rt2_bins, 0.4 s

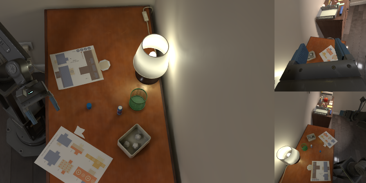R 418 -103 1267, 89 -24 -39, -33 -93 -19, 77. Camera 848 -319 2462, -19 37 -91, 78 62 9

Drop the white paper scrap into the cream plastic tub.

0 150 147 94 125 134 128 165
